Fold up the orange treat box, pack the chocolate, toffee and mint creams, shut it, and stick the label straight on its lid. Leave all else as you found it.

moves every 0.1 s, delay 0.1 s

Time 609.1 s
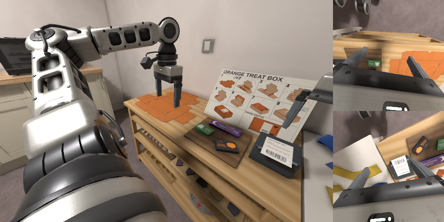C530 R585543293500600500445500583110e586500222 L501545349500600500445500583110e433502329 E557530

hold
R500498500 L500498500
R500494500e500494500 L500494500e500493500
R500487500e500486500 L500487500e500487500
R500481500e500481500 L500481500e500481500
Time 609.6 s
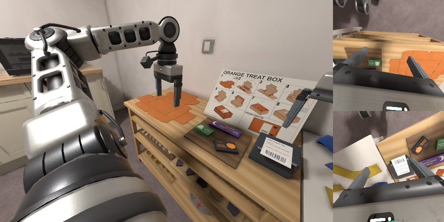C530 R585542293500600500445500583110e586501222 L501545349500600500445500583110e433503329 E557530

R500477500e499479500 L500477500e500478500
R500474500e498478501 L500474500e501476499
R500476500e499479501 L500476500e501478499
R499481500e500480500 L500481500e500481500
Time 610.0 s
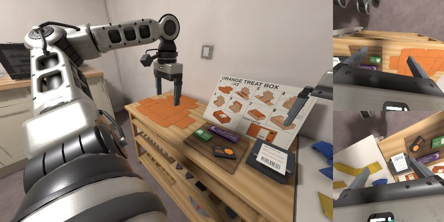C530 R585541293500600500445500583110e585499223 L501543349500600500445500583110e433501328 E557530

R500482500e500481500 L500482500e500481501
R500480500e500480500 L500480500e500480500
R500479500e500480500 L500479500e500480500
R500481500e500480500 L500481500e500481500
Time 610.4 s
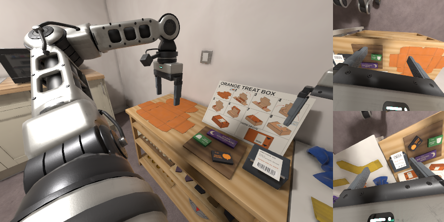C530 R585541293500600500445500583110e585499223 L501543349500600500445500583110e433501328 E557530

R500482500e500481500 L500482500e500481500
R500481500e500481500 L500481500e500481500
R500481500e501481500 L500481500e500481500
R500480500e500480500 L500480500e500480500
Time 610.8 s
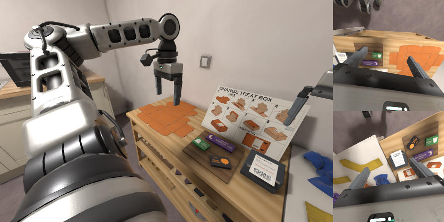C530 R585541293500600500445500583110e585499223 L501543349500600500445500583110e433501328 E557530

R500481500e500480500 L500481500e500480500
R500481500e500481500 L500481500e500481500
R500484500e501482500 L500484500e499483501
R500490500e502485499 L500490500e499487502
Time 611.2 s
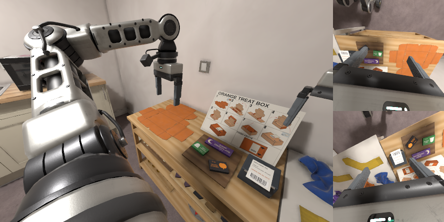C530 R585541293500600500445500583110e585500223 L501543349500600500445500583110e433502328 E557530

L500496500
hold
hold
hold
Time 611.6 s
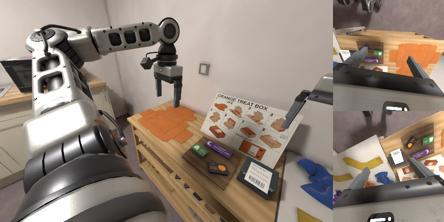C530 R585543293500600500445500584110e586500222 L501545349500600500445500583110e433502329 E557530

hold
R500499500
B500500503
B501500509
B502500515
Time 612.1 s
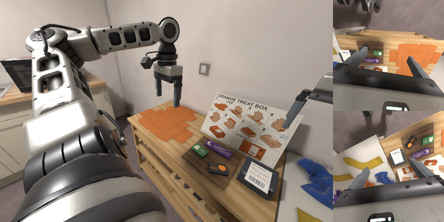C530 R585543293500600500445500583110e586500223 L501545349500600500445500583110e433502329 E557530

B502500521
R500500501 B503500526
L499500500 B504500532
B504500538
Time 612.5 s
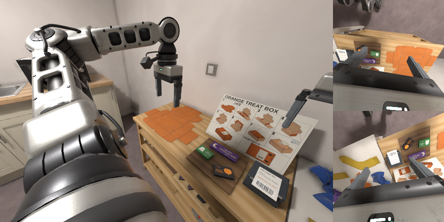C530 R585543294500600500445500583110e586500222 L501545349500600500445500583110e433502329 E557530

B504500543
R499500500 B505500548
L499500500 B506501552
B506501557
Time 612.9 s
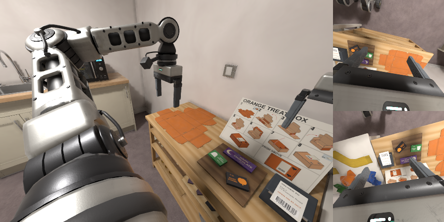C530 R585543294500600500445500583110e586500223 L501545349500600500445500583110e433502329 E557530

B506500561
R499499500 B507500565
B508500569
R500500501 B508501573
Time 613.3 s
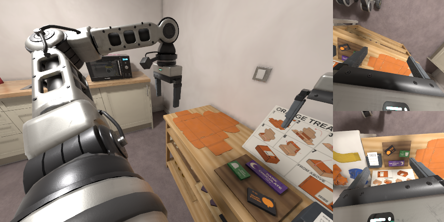C530 R584543294500600500445500583110e586500226 L501545349500600500445500583110e430502328 E557530

B508501576
B508501578
B508500580
B509500581
